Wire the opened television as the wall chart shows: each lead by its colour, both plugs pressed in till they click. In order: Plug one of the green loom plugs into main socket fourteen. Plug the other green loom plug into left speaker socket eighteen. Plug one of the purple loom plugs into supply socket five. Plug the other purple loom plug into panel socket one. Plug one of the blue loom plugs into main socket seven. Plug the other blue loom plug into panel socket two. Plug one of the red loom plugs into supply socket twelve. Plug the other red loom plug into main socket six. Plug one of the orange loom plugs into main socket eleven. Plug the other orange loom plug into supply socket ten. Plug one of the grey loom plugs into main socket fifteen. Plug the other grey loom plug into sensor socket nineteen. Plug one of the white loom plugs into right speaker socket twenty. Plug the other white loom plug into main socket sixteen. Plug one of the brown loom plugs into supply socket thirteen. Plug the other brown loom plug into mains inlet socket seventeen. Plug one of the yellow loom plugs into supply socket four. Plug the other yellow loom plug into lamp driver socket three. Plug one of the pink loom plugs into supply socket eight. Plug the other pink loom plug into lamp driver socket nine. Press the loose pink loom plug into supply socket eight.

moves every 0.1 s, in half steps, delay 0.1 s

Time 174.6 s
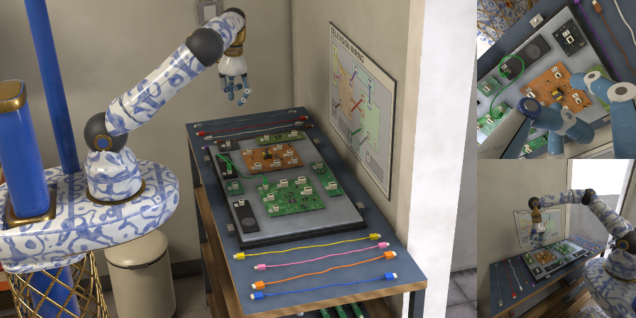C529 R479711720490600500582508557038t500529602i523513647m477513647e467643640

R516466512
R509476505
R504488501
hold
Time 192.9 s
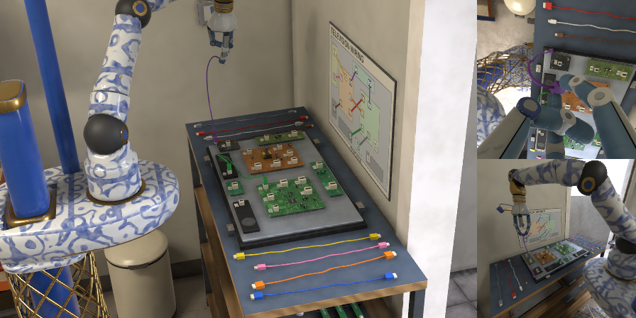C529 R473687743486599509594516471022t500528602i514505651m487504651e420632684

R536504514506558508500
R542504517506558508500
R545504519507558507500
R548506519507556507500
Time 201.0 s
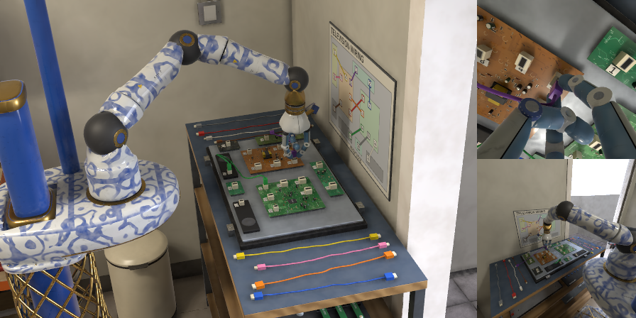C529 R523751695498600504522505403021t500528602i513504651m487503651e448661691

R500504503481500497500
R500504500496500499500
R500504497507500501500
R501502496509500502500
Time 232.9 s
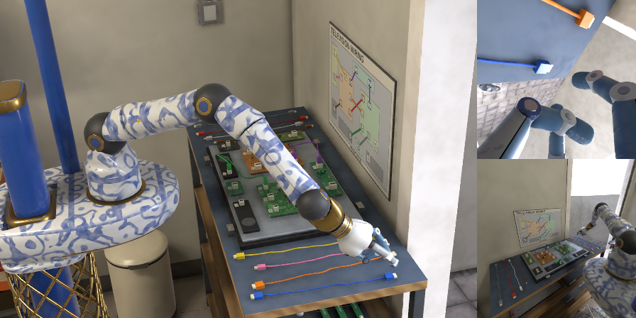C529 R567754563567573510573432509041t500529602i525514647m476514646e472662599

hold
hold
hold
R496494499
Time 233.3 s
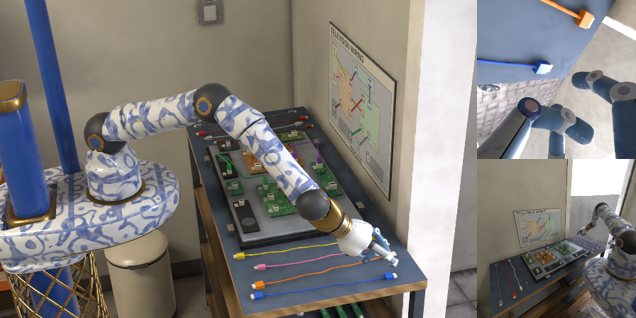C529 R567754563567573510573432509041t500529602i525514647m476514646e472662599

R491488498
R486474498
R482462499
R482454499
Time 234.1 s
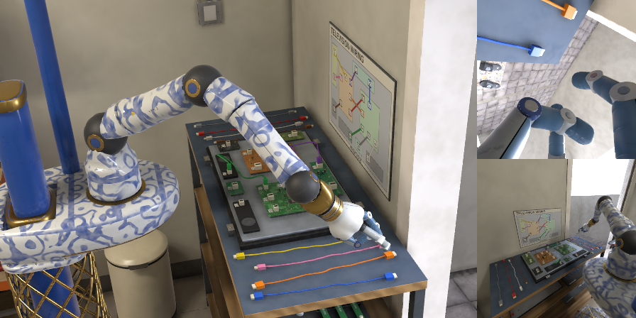C529 R562740562567573510573432509041t500529602i525514647m476514646e467651601

R500496500
hold
hold
hold
B500493500
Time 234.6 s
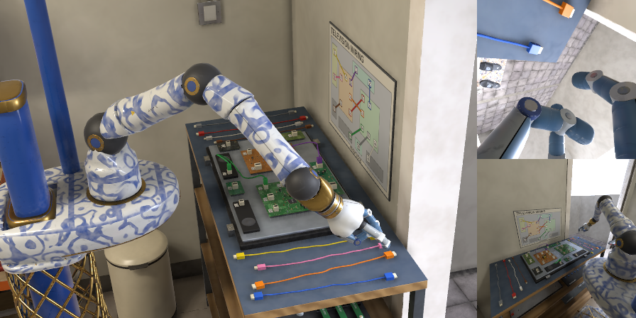C529 R562740562567573510573432509041t500528602i525514647m476514646e467651601

B500482500
B500471500
B500463500
B500459500
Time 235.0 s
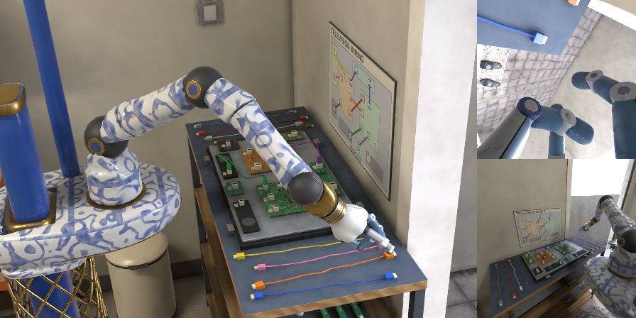C529 R563740555567573510573432509041t500529602i525514647m476514646e469651594

B499459500
B499463500
B500472500
B500483500
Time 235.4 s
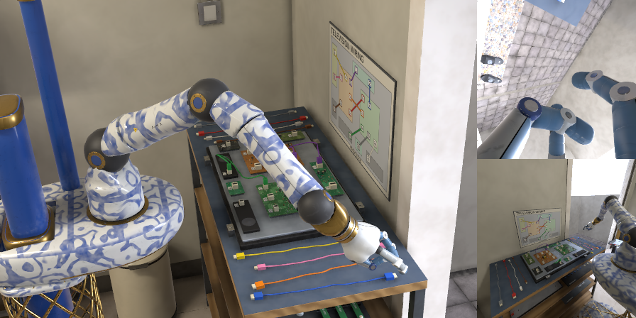C529 R567740536567573510573432509041t500528602i525514647m476514646e472651574

hold
hold
hold
hold
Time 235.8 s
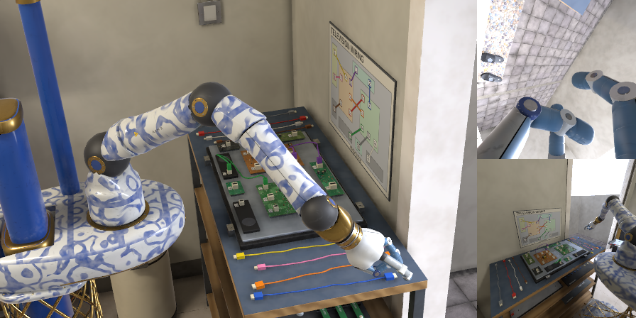C529 R567740533567573510573432509041t500529602i525514647m476514646e473651572

hold
hold
R498496511499500507500
R495492526498500517500
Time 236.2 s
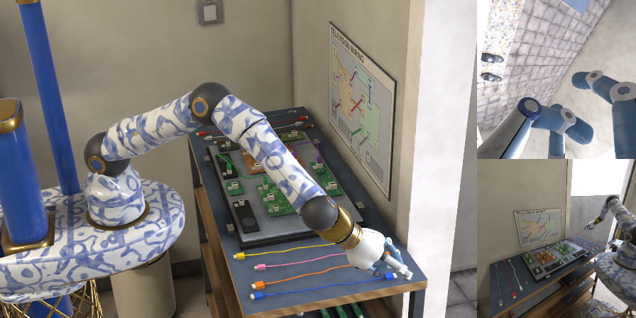C529 R568740533567573510573432509041t500529602i525514647m476514646e473651572

R492484550496500531500
R489478571495500544500
R487474588492500553500
R486474595490500558500
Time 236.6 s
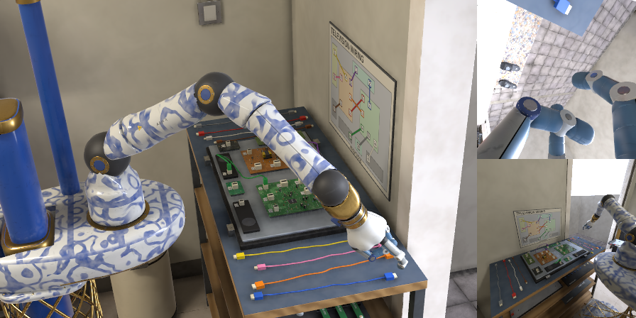C529 R565737544550586508585449511041t500529602i525514647m476514646e476649584

R485478584491500551500
R486486566495500538500
R491494543495500523500
R497498524498500511500
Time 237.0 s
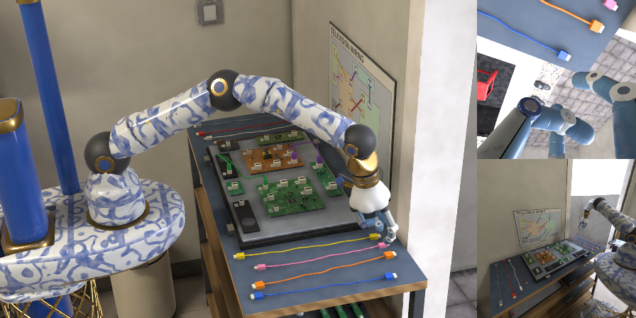C529 R561733563515599503598485513041t500529602i525514647m476515646e481655599

R498500511
hold
hold
hold
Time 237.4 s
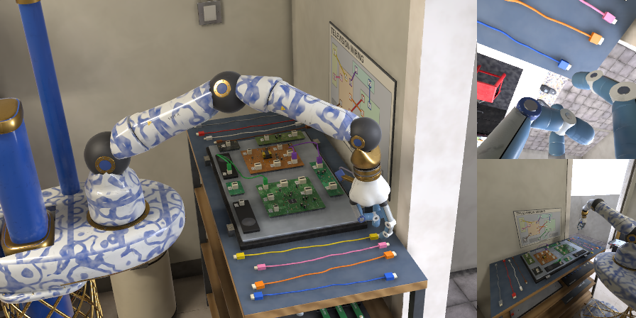C529 R560733565512599502598488513041t500528602i525514647m476514646e481656599

R503506500503500494500
R504516498504500487500e495490512
R507528495503500476500e489478515
R510542495504500466500e483466504
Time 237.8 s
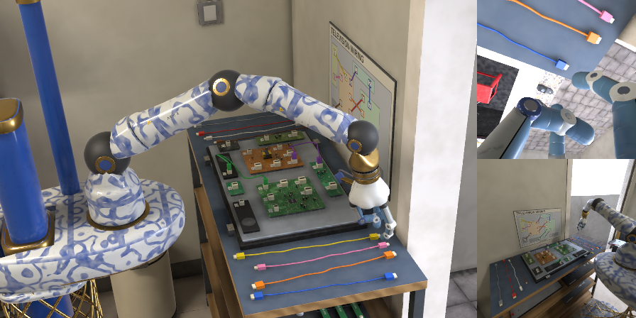C529 R561735565519598504597481513041t500529602i525514647m476514646e480654601

R514554494507500454500
R515562492506500449500
R512560492505500453500
R508550494504502460500
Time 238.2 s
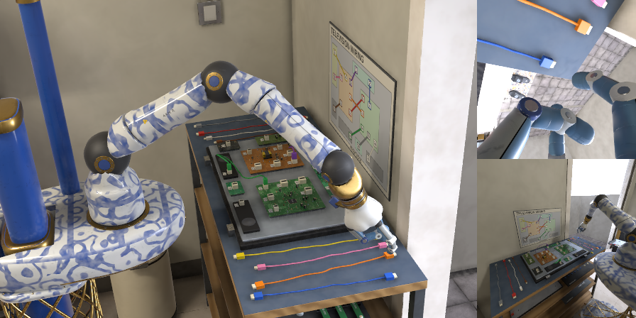C529 R565746564546588508588453511041t500528602i525514647m476514646e477648596

R506534497503502470500
R503520497502500483500
R501508499502500491500
R501502499501500496500
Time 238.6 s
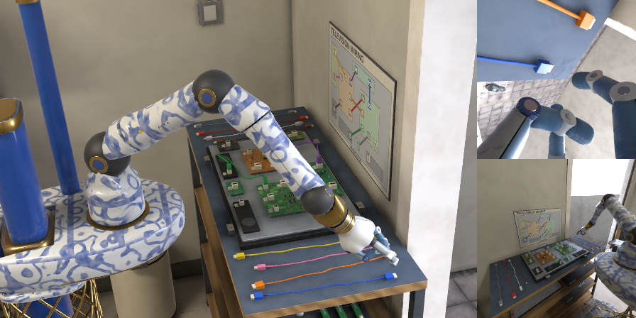C529 R567754563564577509576436510041t500529602i525514647m476514646e474648582

hold
hold
R499492501500500506500
R497482503499500513500
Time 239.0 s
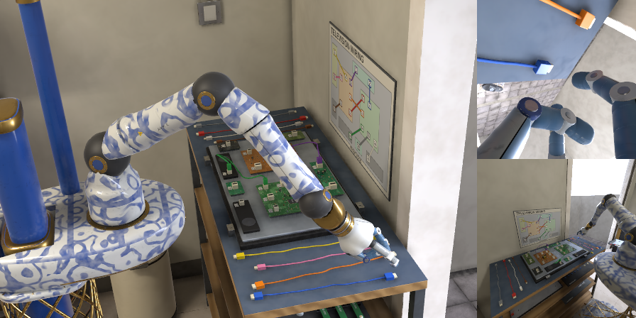C529 R567754563565576509575434509041t500529602i525514647m476514646e474648580

R493468505495500523500
R490456505496500534500
R489442506493500546500
R485436505492500553500
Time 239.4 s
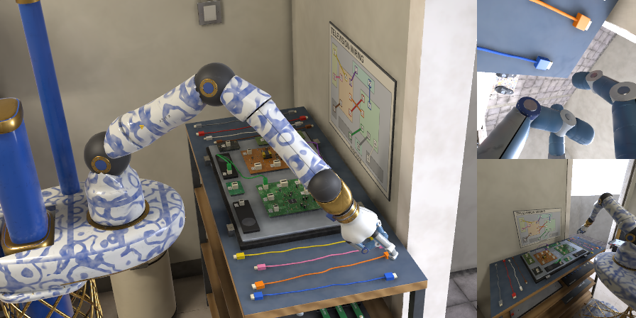C529 R565746564548587508586451511041t500528602i525514647m476514646e476647595

R485438505492500550500
R486450503493500543500
R490466502494500530500
R494480503497500519500
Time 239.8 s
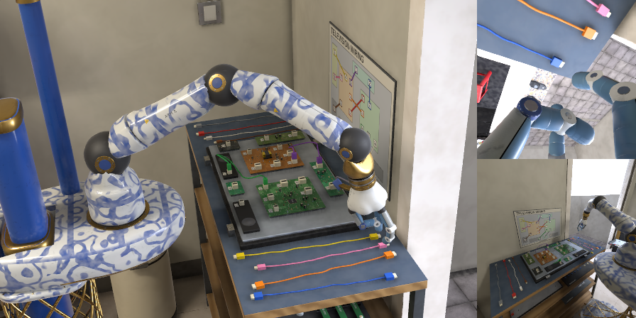C529 R561734564517598503598482513041t500529602i525514647m476515646e480654599

R497490503499500510500
hold
hold
hold
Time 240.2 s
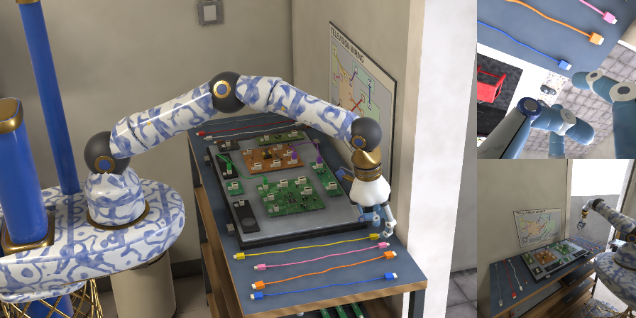C529 R561733565511599502598489513041t500528602i525514647m476515646e481656598

R501506499501500496500
R504516498501500487500
R508530497503500476500
R510542495506500464500
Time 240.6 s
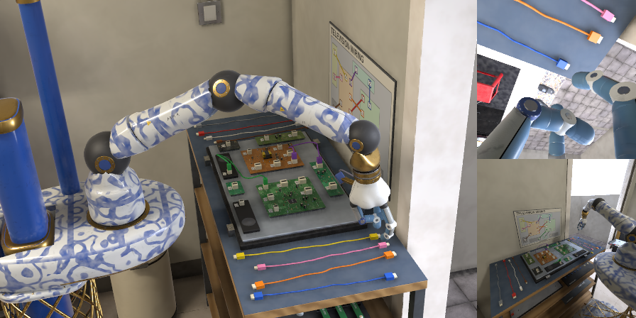C529 R562735565518598503597482513041t500529602i525514647m476515646e480653599

R513554495507500454500e480466487
R514562494506500449500
R512560492505500453500
R510550493504500460500
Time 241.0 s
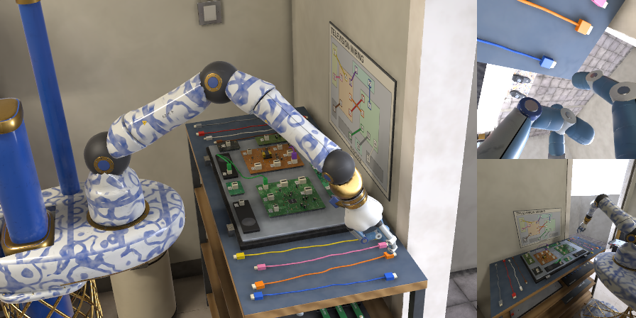C529 R565746564546589507588454511041t500528602i525514647m476514646e476648595

R507534495503502470500
R503518497503502481500
R500508500
hold
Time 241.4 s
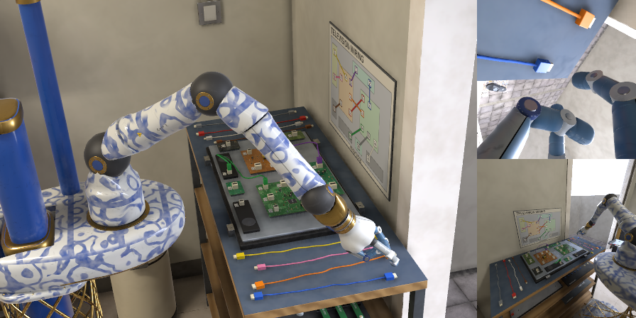C529 R567753563564577508576436509041t500529602i525514647m476514646e473648578

hold
hold
hold
R500500500499500499500
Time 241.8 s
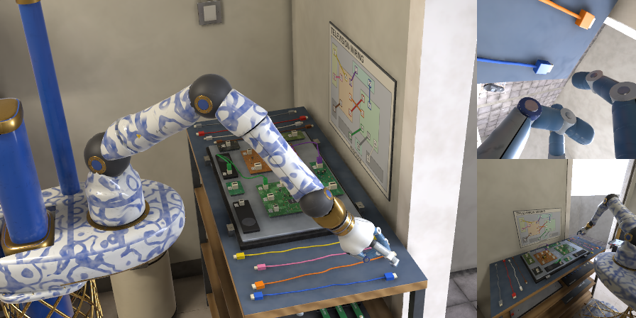C529 R567754563564576509576435509041t500529602i525514647m476514646e473648577

R500496500499500501500
R497488500499500507500
R494478503498498517500
R493464505497498530500
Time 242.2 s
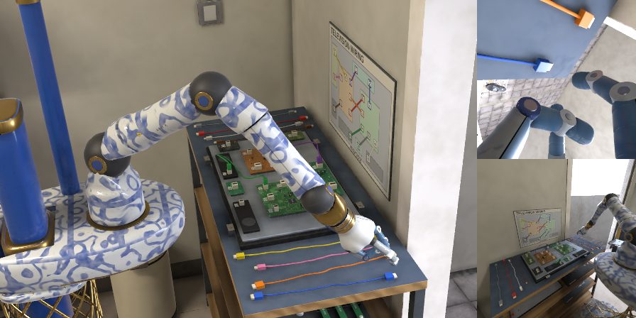C529 R566751563560580509579440510041t500528602i525514647m476514646e473647582

R490450505496500540500
R486436506492502550500
R485434505491502551500
R486444503492500547500
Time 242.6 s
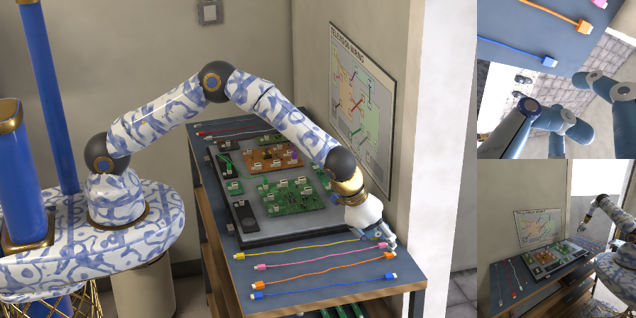C529 R564741564535594506593465512041t500529602i525514647m476515646e477648596

R489460500494500536500
R493474502497500524500
R494486503498500514500
hold
